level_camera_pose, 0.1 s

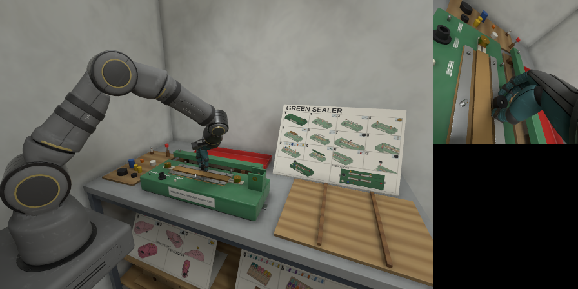R -59 356 740, 0 100 0, -43 0 90, 24, tips 12 19 105, 21 56 105, 5 57 105. Base. Camera 437, -1 34 94, 100 3 0
R485589435500600500457500590024t500500500i500500500m500500500 B500500500

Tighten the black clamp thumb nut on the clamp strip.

R485589435500600500452500588027t500499500i500501500m500501500
